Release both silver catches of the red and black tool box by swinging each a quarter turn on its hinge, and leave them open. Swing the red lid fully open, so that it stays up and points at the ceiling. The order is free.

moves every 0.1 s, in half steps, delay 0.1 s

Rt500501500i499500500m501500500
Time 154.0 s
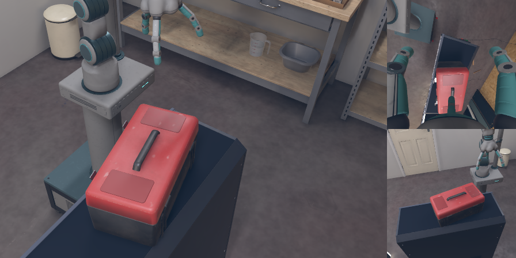C544 R491687544516599501571489431185t500394679i591553679m409553679e419657622

R490508493500504497500t500512500i490494500m510494500
R472520483501508493500
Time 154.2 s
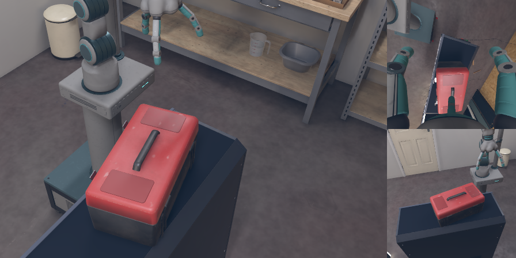C544 R490687543517599500570488430185t500398679i588551679m412551679e418657622

R454536471502514489500t500511499i491495499m509495499
R438550461501518484500t500507499i491495499m509495499
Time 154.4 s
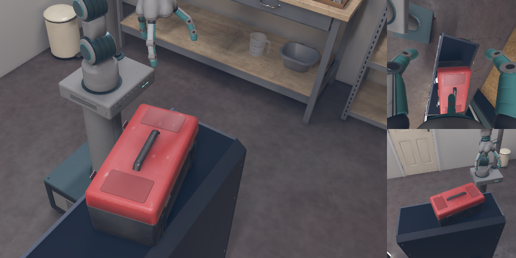C544 R486691540521598501566486426167t500407679i581547679m419547679e416658625

R430558457501522482500t500506500i490494500m510494500
R429558456501524482500t500505500i490494500m510494500
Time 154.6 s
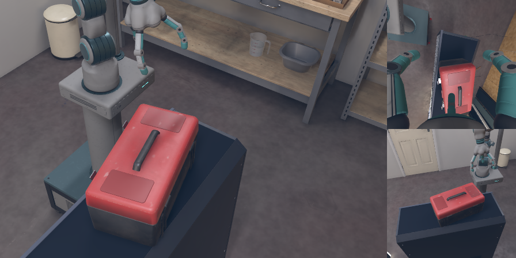C544 R478698535528596499559482421155t500411679i575543679m425543679e414658629

R430558455501526482500t500506500i489494500m511494500
R435560456501526479500t500507500i490494500m510494500
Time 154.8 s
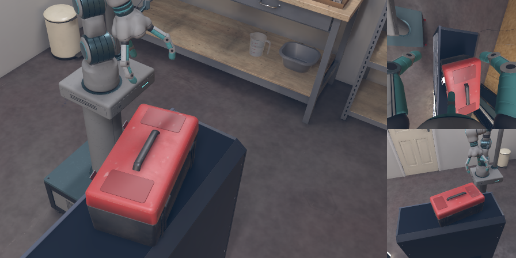C544 R471704530535594497550479416144t500414679i569540679m431540679e413658632

R438558459501526479500t500508500i490494500m510494500
R442554463502528480500t500508500i489494500m510494500
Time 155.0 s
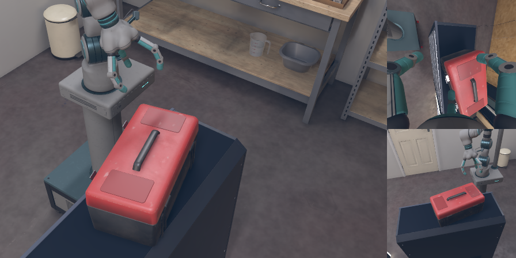C544 R464710526543590494539476411131t500419679i563536679m437536679e414659634

R449550464502528480500t500509500i490494500m510494500
R455550466501528479500t500509500i490494500m510494500
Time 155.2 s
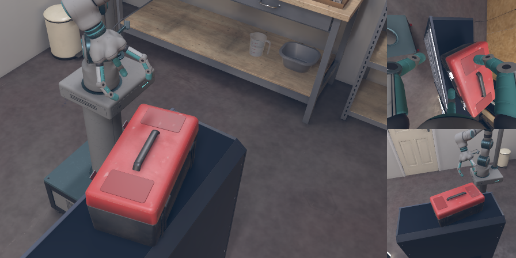C544 R459716521549587490527474407118t500425679i556533679m443533679e415659634

R461546472501528479500t500509500i490494500m510494500
R466544474502526480500t500509500i490494500m510494500
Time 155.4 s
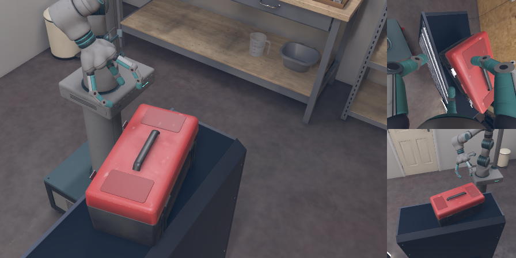C544 R455721518555582485515473405105t500430679i551529679m449529679e416659635

R472540477502526480500t500511500i490494500m510494500
R478538480501528479500t500512500i490494500m511494500
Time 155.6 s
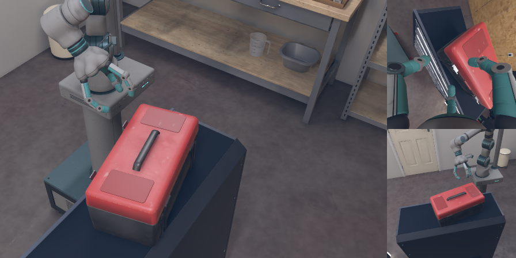C544 R452725515560578481504473404092t500436679i545526679m455526679e417659634

R484534482501528479500t500512500i490494500m510494500
R490532485502526477500t500512500i496498500m505498500
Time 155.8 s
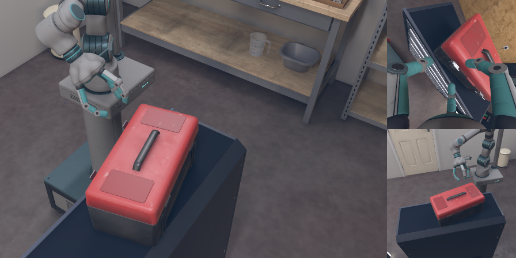C544 R450729513564573474491474404077t500444679i539522679m461522679e418660635

R495528487501526479500t500512500i496498500m504498500
R500524492501524482500t500512500
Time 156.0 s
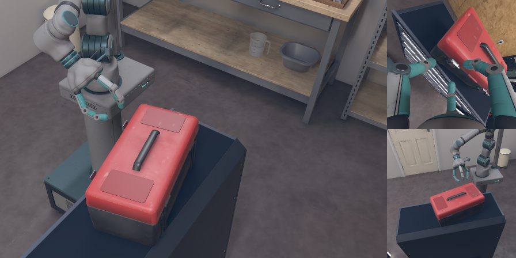C544 R450732511567567469480476405069t500452679i537521679m464521679e419660635

R503516497501520484500t500505498i490494497m510494497
R504512498501516487500t500504500i499500500m500499500
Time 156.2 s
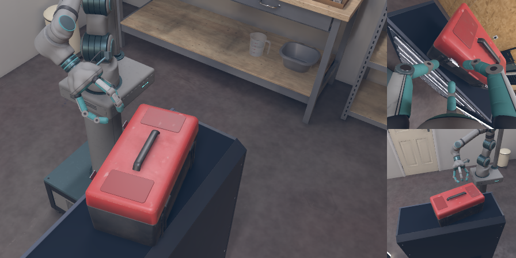C544 R450734511568564464471478407061t500458678i534520678m466520679e419660637

R504506498501510493500t500506498i492495497m508495497
Rt500502501i504502501m496502501
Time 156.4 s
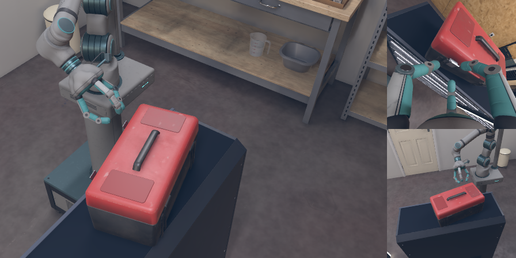C544 R451735510569562461466479408056t500460678i532518678m468518678e419660637

hold
hold
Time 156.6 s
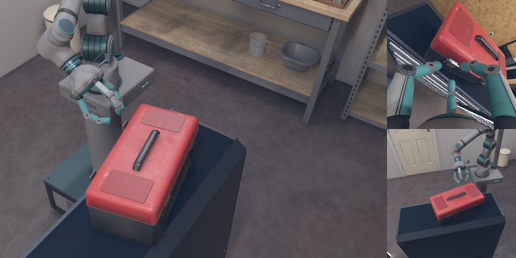C544 R451735510568562461466480408057t500461678i532519678m468518678e419660638

R507508498
R513518495
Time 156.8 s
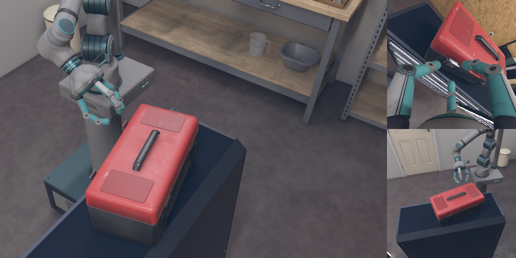C544 R451736510568562461466479408060t500460679i534520678m466519678e419660637

R515524495
R515524495
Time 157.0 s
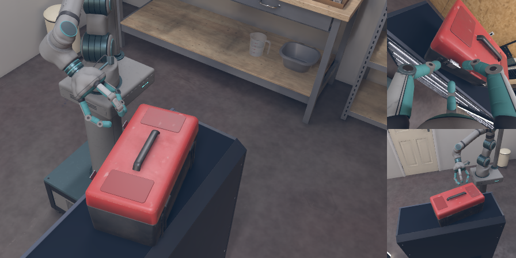C544 R453738509568562461466480408060t500460679i535520678m466520678e419660636

R514528497
R511534497
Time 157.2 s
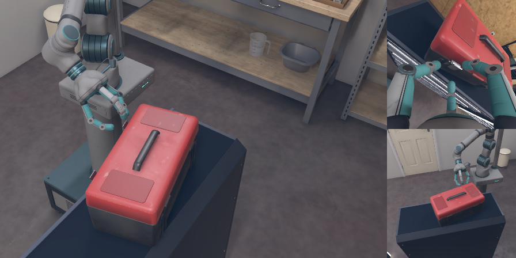C544 R455741509568562461466479408060t500460679i535520678m466520678e418660635

R504532498
R499526501
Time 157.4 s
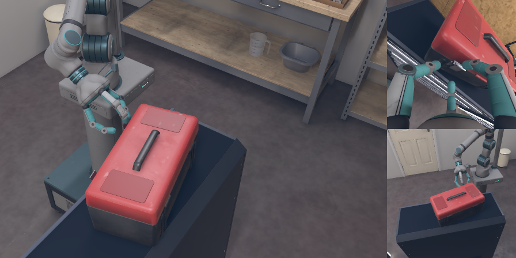C544 R455745509568562461466479408061t500460679i535520678m466520678e418660633

R487518505
R475516507i498500500
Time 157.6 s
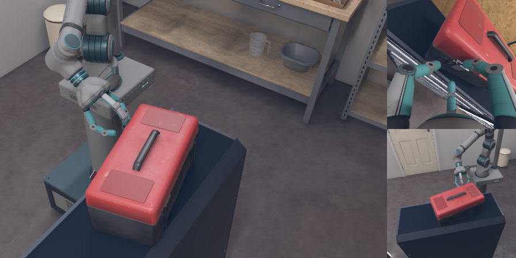C544 R454747509569562461466479408062t500460679i537520679m466520678e418660632

R468516508
R468522511
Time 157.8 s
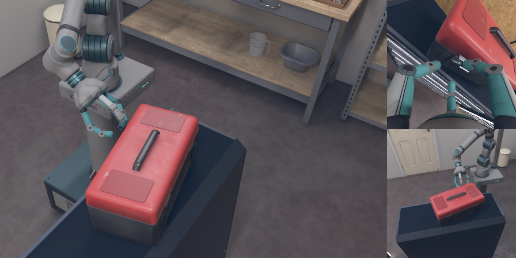C544 R451749510569561461466479408061t500460679i536520679m466520678e419660632

R471530511
R476536508
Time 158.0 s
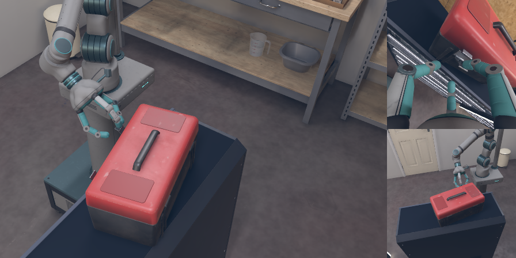C544 R447752511569561461466479408061t500460679i535520679m466520678e419661631

R485536505
R490532502500500500500
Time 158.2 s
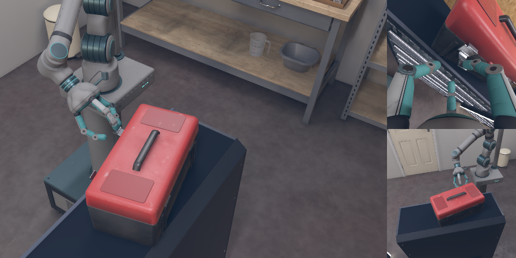C544 R446756512569561461466479408061t500460679i535520679m466520678e419661629

R494526500
R499516499
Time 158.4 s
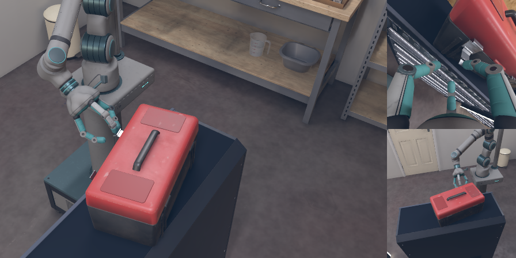C544 R445759512569561461466479408061t500460679i535520679m466520678e419661627

R499486499
R497458494
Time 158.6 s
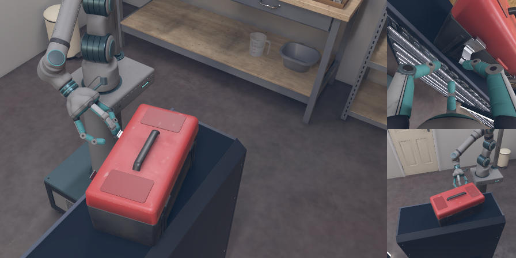C544 R445758512569561461466480408061t500460679i535520679m466520678e419661627

R492430476499500499500
R486418457
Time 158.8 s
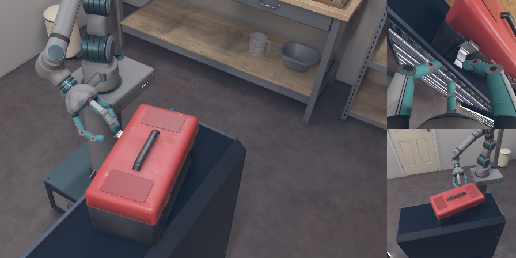C544 R444751510569561461466479408061t500460679i535520679m466520678e419660629

R481424436500500497500
R478440420498500496500
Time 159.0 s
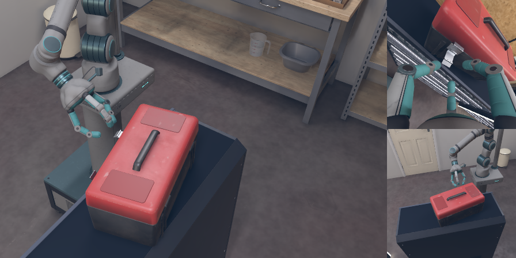C544 R442742503569560461466479408061t500460679i535520679m466520678e418660625

R478456409
R476468402497500497500
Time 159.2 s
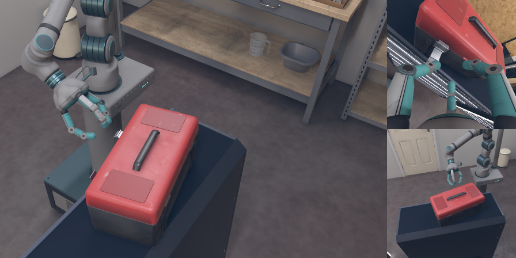C544 R440737493570559461466479408061t500460679i535520679m466520678e417660617

R479480399497500494500
R482488396
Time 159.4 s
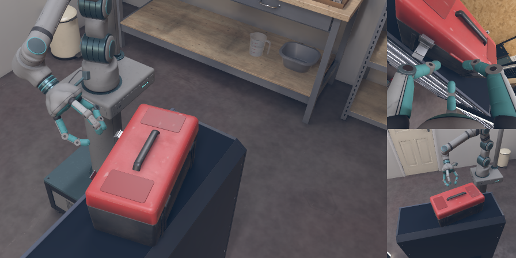C544 R437735482571558461466479408061t500460679i535520679m466520678e415661606

R485496396496502496500
R488502399
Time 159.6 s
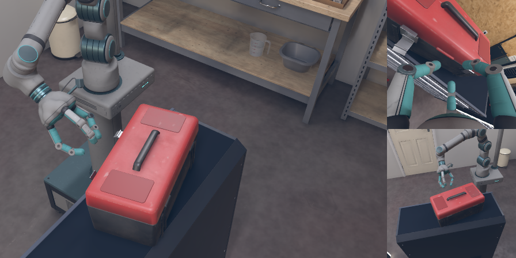C544 R436734471572557460466479408061t500460679i535520679m466520678e413664596

R491506415
R496506436
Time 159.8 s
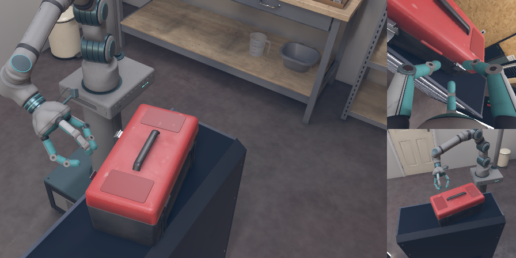C544 R435735461572557460466479408061t500460679i535520679m466520678e411667587

R500504465
hold
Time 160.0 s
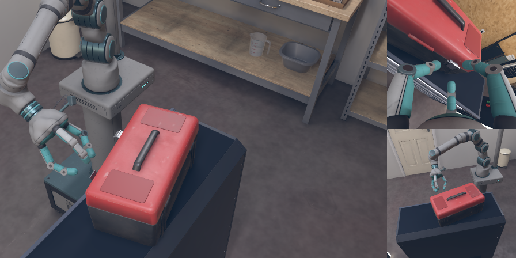C544 R435736456572557460466479408061t500460679i535520679m466520678e411669583

hold
R499498501499500499500
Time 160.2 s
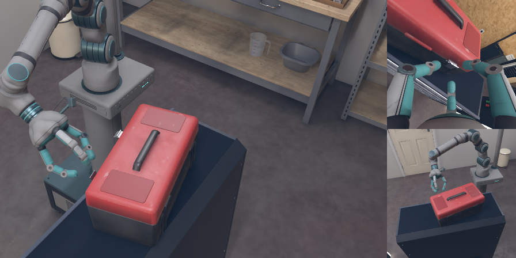C544 R435736456572556459465479409061t500460679i535520679m466520678e411668584

hold
R500500500
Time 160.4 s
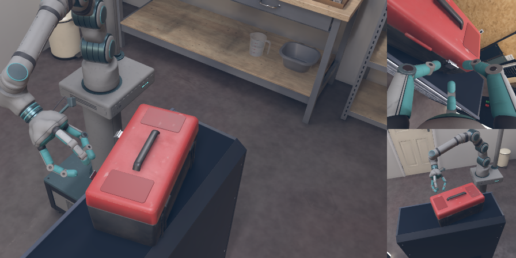C544 R435735456572556459465478409061t500460679i535520679m466520678e411669584

R503504500
R513518495
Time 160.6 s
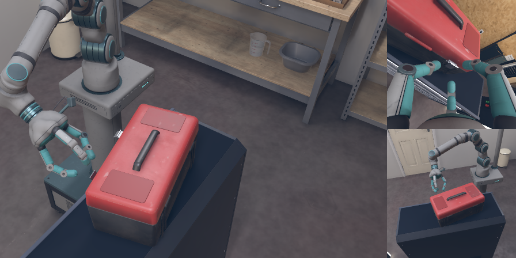C544 R435736456572556459465478409061t500460679i535520679m466520678e411669583

R522534493
R521540495
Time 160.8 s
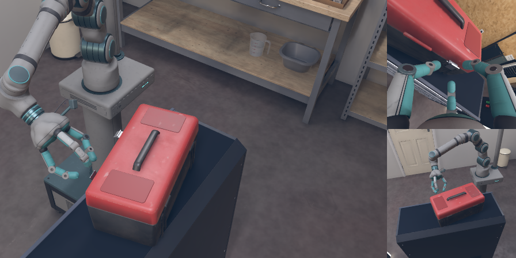C544 R437740456572556459465478409061t500460679i535520679m466520678e411669582

R514536497
R506532497
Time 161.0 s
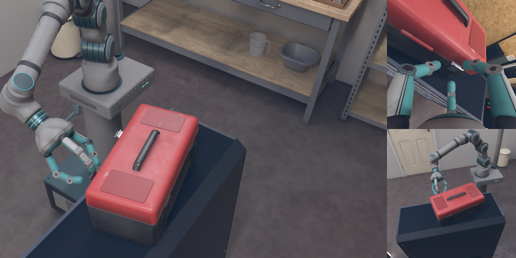C544 R439743455572556459465478409061t500460679i535520679m466520678e412670581

R500526500
R487518505
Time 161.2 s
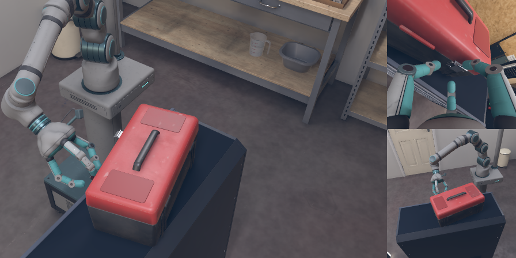C544 R439746455573556459465478409062t500460679i536521679m466520678e411671580

R473516508
R466520510
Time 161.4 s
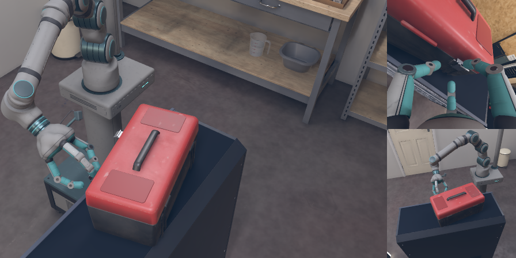C544 R436748456572556459465478409062t500460679i536521679m466520678e411671580

R468524511
R471530511
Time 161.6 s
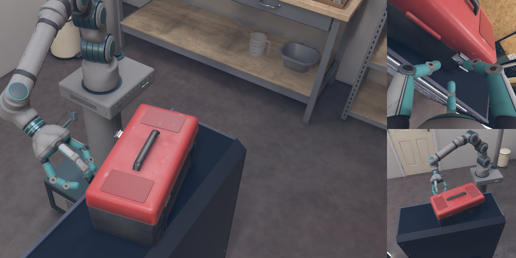C544 R433751457572556459465478409061t500460679i536521679m466520678e409671580

R476532508
R485534505
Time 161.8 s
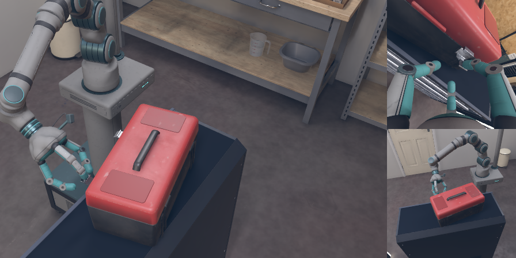C544 R430754458572556459465478409061t500460679i536521679m466520678e408672579

R490532502
R496528502
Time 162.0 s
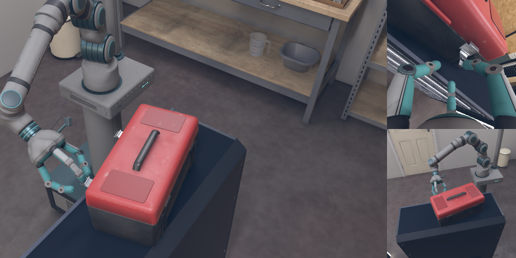C544 R429758458572556459465478409061t500460679i536521679m466520678e407673578

R499516501
R500490503506504497500
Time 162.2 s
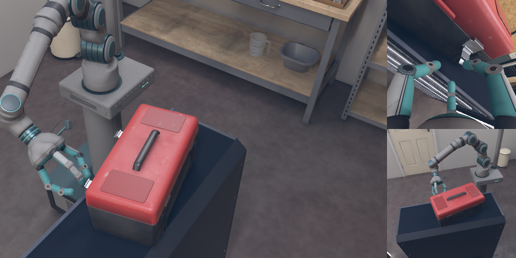C544 R429760458572556459465478409061t500460679i536520679m466520678e407674577

R502464507510508493500t500494500i505503500m494504500
R506446517514510488500t500493500
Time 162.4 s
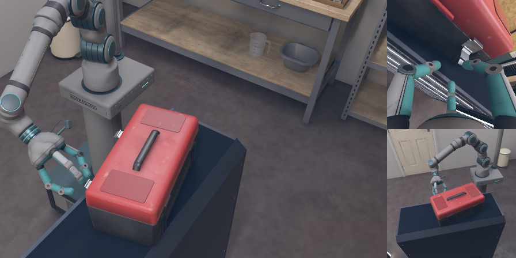C544 R429756459573555459462483409063t500459679i536521679m465520678e407672579

R511442526521514484500
R517442532523518481500t500491500i508504500m492504500
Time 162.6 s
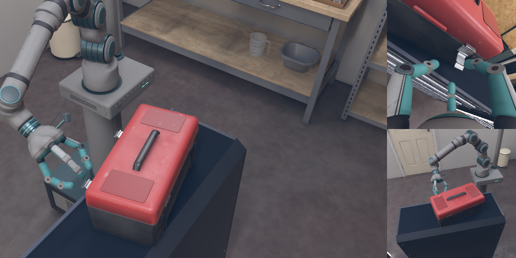C544 R430750462574554459456492410073t500454679i540523679m460523678e408670583

R523446540525518479500t500495500i505503500m495503500
R529454543523516478500t500488500i511506500m489506500
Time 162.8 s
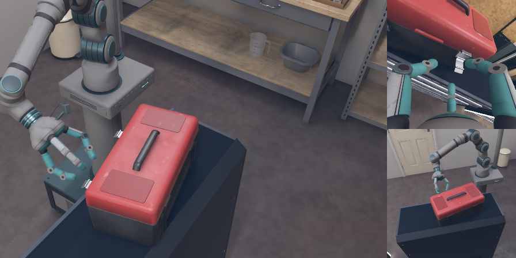C544 R432744466575552459450504414082t500449679i544525679m456525679e410667588

R533460544523516478500t500492500
R538468541525516479500
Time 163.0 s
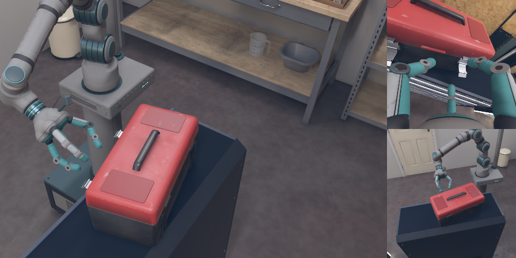C544 R436740471576549458445515418095t500442679i549528679m451528679e411665594

R544472538523516481500
R546482529523516481500
